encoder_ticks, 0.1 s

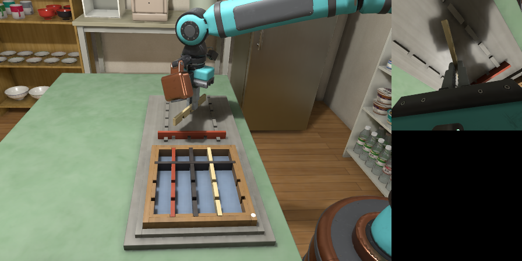R joints -2 12 96 0 73 -76, 764 25 867, 0 0 -100, -98 20 0, 7. Camera 544 765 1264, 23 -81 -53, -96 -29 4
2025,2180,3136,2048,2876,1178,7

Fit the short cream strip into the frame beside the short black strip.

1998,2164,3130,2053,2896,1271,0
